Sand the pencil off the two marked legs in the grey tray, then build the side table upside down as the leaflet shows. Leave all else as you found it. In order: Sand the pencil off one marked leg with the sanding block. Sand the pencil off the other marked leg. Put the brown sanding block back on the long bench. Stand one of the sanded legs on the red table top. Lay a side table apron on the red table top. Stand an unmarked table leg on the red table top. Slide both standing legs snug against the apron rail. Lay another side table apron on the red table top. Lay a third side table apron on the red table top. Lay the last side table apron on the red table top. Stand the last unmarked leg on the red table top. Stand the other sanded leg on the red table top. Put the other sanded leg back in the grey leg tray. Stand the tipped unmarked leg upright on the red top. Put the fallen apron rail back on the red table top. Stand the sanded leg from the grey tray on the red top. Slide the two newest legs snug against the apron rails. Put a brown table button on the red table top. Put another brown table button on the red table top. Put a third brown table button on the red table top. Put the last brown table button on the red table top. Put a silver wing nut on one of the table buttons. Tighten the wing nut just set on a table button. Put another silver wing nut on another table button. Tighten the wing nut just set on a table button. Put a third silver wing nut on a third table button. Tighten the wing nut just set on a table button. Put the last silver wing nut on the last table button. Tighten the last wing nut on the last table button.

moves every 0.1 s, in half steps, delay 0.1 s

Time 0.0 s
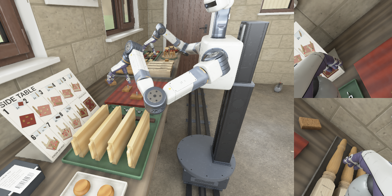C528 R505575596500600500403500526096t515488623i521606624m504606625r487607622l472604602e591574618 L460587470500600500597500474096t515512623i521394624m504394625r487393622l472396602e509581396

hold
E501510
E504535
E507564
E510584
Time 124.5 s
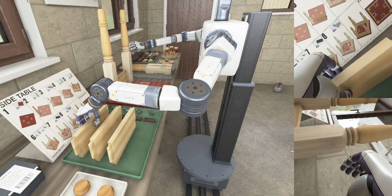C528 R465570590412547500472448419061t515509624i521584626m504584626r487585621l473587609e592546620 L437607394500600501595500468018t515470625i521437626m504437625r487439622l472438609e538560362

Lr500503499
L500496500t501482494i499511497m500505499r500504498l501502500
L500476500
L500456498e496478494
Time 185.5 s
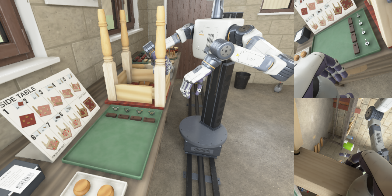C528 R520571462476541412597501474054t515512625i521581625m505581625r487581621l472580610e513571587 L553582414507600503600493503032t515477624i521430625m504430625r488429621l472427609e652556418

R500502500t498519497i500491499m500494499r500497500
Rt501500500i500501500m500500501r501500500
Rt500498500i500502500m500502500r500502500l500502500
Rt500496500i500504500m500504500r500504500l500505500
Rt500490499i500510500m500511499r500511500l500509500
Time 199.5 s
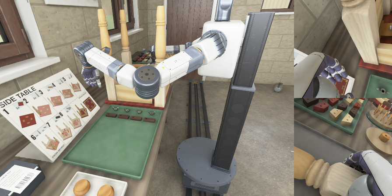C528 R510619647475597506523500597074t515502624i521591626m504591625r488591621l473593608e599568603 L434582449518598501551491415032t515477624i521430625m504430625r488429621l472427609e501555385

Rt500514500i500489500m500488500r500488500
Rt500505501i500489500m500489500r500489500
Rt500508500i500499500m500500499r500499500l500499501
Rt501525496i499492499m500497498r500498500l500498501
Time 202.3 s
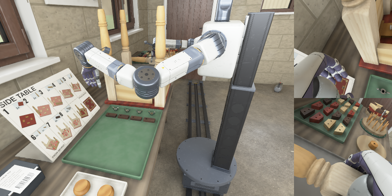C528 R514602646475597506523500597054t515513625i521581625m504582626r488582622l473587609e603562607 L434582450518598501551491415032t515477624i521430625m504430625r488429621l472427609e501555385

R507464496487480509500
R509468494482474514500
R511472492480470514500e551480512
R510474488478468515500e551482510
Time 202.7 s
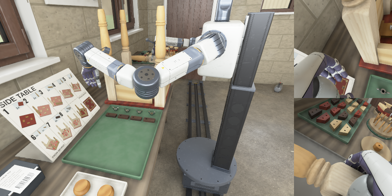C528 R515598645470595496512508599054t515513625i521581625m504582626r488582622l473587609e609560609 L433582450518598501551491415032t515477624i521430625m504430625r488429621l472427609e501555385

R512470481478468515500e551478510
R514472477478468515500
R515468472480468514500
R516468470478468515500
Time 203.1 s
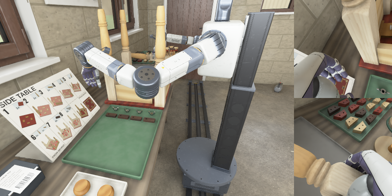C528 R516594641464590476490522597054t515513625i521581625m504582626r488582622l473587609e618556611 L434582450518598501551491415032t515477624i521430625m504430625r488429621l472427609e501555385

R517468464478468515500
R518468460478468513500
R517466456478468513500
R517466454478468513500
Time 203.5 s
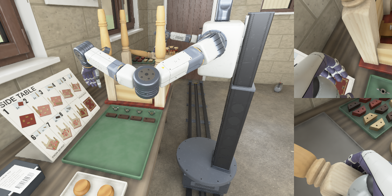C528 R519588634463582456467533588054t514513624i521581625m504582626r488582622l473587609e625554611 L434582450518598501551491415032t515477624i521430625m504430625r488429621l472427609e501555385

R518466449478468513500
R519468445478468513500t503537490m501488497l499499500
R519466441478468511500
R518468439478468511500
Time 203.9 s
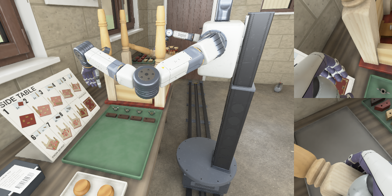C528 R523582623468571437446541574054t514513624i521581625m504582626r488582622l473587609e630553611 L434582450518598501551491415032t515477624i521430625m504430625r488429621l472427609e501555385

R517466435478466511500
R517468433476468511500
R517468431475468509500
R518470427475468509500
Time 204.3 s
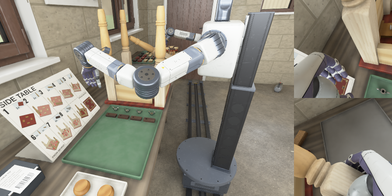C528 R527576611479559422429546554054t514513624i521582625m504582626r488582622l472587609e632553611 L434582450518598501551491415032t515477624i521430625m504430625r488429621l472427609e501555385

R515470425477468509500
R515470423477468509500
R514470420475468509500
R514472420475468509500e489518496
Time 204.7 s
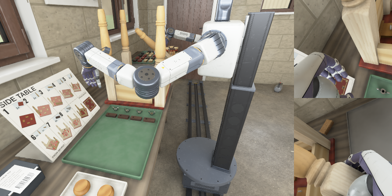C528 R530570596494545411417548530054t514513624i521582625m504582626r488582622l472587609e632555610 L434582450518598501551491415032t515477624i521430625m504430625r488429621l472427609e501555385

R512476418475468509500t504537490i499480497r500494499l500498500e485522495
R511476416475468509500e481522496
R509476414473468510500
R509478414475470507500t505537490
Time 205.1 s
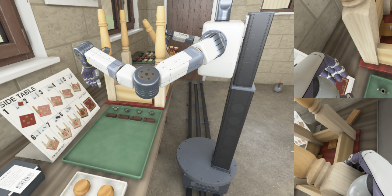C528 R533565580511530405411545504054t514513624i520582625m504582626r487582621l472585609e629559609 L434582450518598501551491415032t515477624i521430625m504430625r488429621l472427609e501555385

R507482427477474507500l500499500
R507486443483480506500
R505492466488488502500l501497500
R503494483496494501500
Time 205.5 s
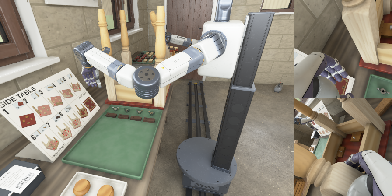C528 R535561566527516405410540481054t515513624i520582625m504582625r487582621l472584609e624565608 L434582449518598501551491415032t515477624i521430625m504430625r488429621l472427609e501555385

hold
Rl499498500
hold
R500498500
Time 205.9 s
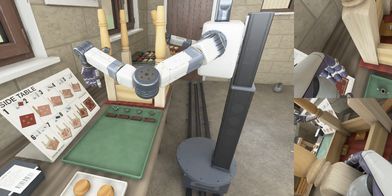C528 R536561564530514406411539478054t515513624i520582625m504582625r487582621l473582609e623566607 L434582450518598501551491415032t515477624i521430625m504430625r488429621l472427609e501555385

Rl500497500
hold
R498498500
hold
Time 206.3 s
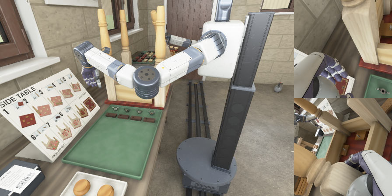C528 R536561564529515406411539478054t516513624i520582625m504582625r487582621l472581609e623566607 L434582450518598501551491415032t515477624i521430625m504430625r488429621l472427609e501555385

hold
hold
R502496498
Rt502538490l500497501 B501494506
B504484516
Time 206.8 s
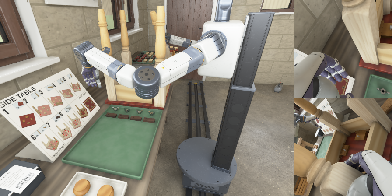C528 R535561564529515406411539478054t516513624i520582625m504582625r487582621l472581609e623566607 L434582450518598501551491415032t515477624i521430625m504430625r488429621l472427609e501555385

B506471529
Rl500499500 B507460540
B508450550
B507441558
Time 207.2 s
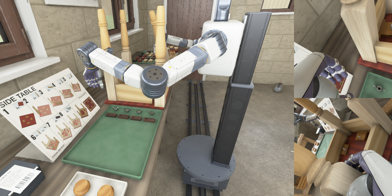C528 R531561568536515408412539471054t515513624i520582625m504582625r487582621l472581609e615566618 L438582446518598502557491419032t515477624i521430625m504430625r488429621l472427609e510555388

B505437562
B503434565
B499434565
B496436563
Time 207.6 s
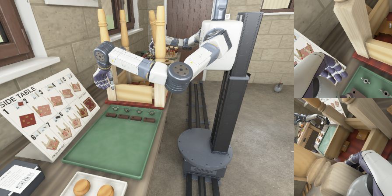C528 R523561577552514416419539456054t515513624i520582625m504582625r487582621l472581609e597566642 L453582441517598505571491430032t515477624i521430625m504430625r488429621l472427609e535555396

B494442558
B493451549
B492460541
B493472530
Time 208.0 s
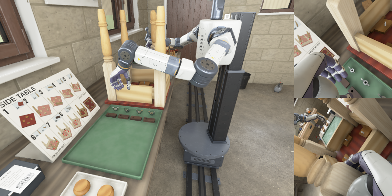C528 R519561585566514426428539443054t515513624i520582625m504582625r487582621l472581609e581566660 L474581438516598508582491443032t515477624i521430625m504430625r488429621l472427609e562555407

B496483518
hold
hold
hold
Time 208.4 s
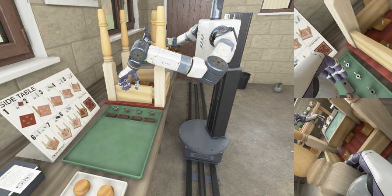C528 R518561586570514430431539439054t515513624i520582625m504582625r487582621l472581609e575566665 L482581438515598509585491449032t515477624i521430625m504430625r488429621l472427609e571555412

hold
hold
hold
hold
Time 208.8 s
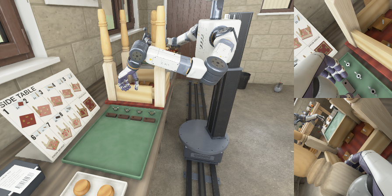C528 R518561586570515430431539439054t515513624i520582625m504582625r487582621l472581609e575566665 L481582437516598509585491448032t515477624i521430625m504430625r488429621l472427609e571555412

hold
hold
hold
R510496486494494498500
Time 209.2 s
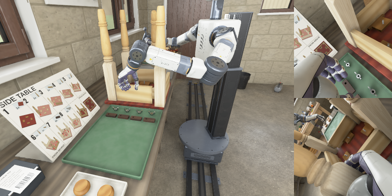C528 R518561586570515430431539439054t515513624i520582625m504582625r487582621l472581609e575566665 L481582437516598509585491448032t515477624i521430625m504430625r488429621l472427609e571555412

R522494469488488499500
R536492448480480496500t502537490i501480497l499499500
R541490439476476495500
R546492434474474495500
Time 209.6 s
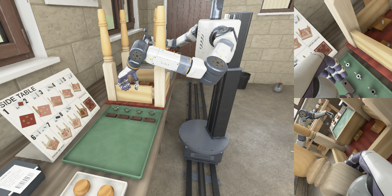C528 R523560579576507436438534430054t515513624i520582625m504582625r487582621l472581609e574570663 L481582437516598509585491448032t515477624i521430625m504430625r488429621l472427609e571555412

R546494434474474495500
R546498434473474494500
R546498434473474494500
R548504435473474494500
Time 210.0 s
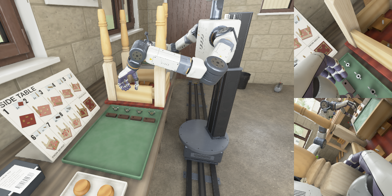C528 R532559567586494450452522415054t514513624i521582625m504582625r487582621l471582609e570579655 L481582437516598509585491448032t515477624i521430625m504430625r488429621l472427609e571555412

R549506437473474494500
R548510443473476494500
R547512447473478494500
R537510459478484496500e500534458
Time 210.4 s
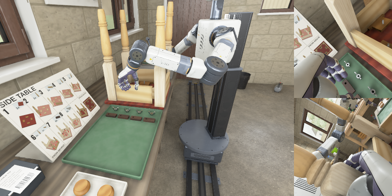C528 R541560556593483468468507405054t514513624i521582625m504582625r487582621l471582609e568589644 L481582437516598509585491448032t515477624i521430625m504430625r488429621l472427609e571555412

R527508470484488497500
R515502486
Rt504537490r500495500l500497500
hold
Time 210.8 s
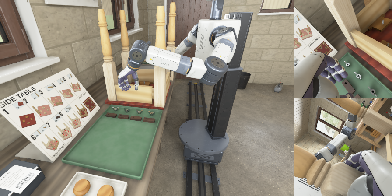C528 R546562552595478476475498403054t514513624i521582625m504582625r487582621l471582609e568594637 L481582437516598509585491448032t515477624i521430625m504430625r488429621l472427609e571555412

hold
R489510486
R477522472
R472530467501498498500
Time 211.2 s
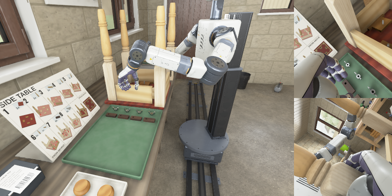C528 R545563550595479476475498403054t515513624i521582625m504582625r487582621l471581609e568595636 L481582437516598509585491448032t515477624i521430625m504430625r488429621l472427609e571555412

R477528472
R488524484
R497518495
R502510501
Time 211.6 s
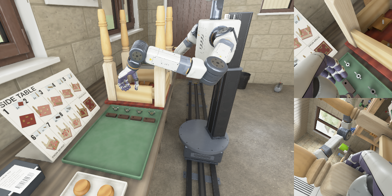C528 R541569546595478477476499403054t515513624i521582625m504582625r487582621l471581609e565596630 L481582437516598509585491448032t515477624i521430625m504430625r488429621l472427609e571555412

hold
R501502498502500501500
hold
hold
R502498501500500500500
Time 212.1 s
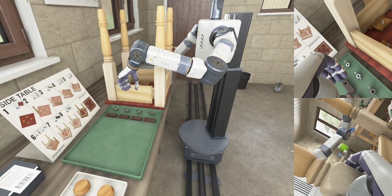C528 R541569546595478477476499403054t516513624i521582625m505582625r487582621l472581609e565596630 L481582437516598509585491448032t515477624i521430625m504430625r488429621l472427609e571555412

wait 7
Rt502538490r500494500l500497501
R500500500t501520497i500490499m500494499r500497500l500498500
Rt501500500i500499500m500499500r500500499l500500499
Rt500498500i500502500m500502500r500502500l500502500
Rt500497500i500505500m500505500r500505500l500505500
Rt500490499i500511500m500511500r500511500l500511500
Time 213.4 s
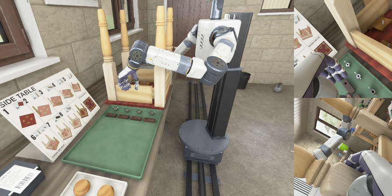C528 R541569546595478477476498403058t515510624i521582626m504582625r487582621l472581608e565597630 L481582437516598509585491448032t515477624i521430625m504430625r488429621l472427609e571555412

Rt500489499r500508500l501508500
Rt500493500i500504500m500504500r500504500l501504500
Rt500500501i500499500l501501500
hold
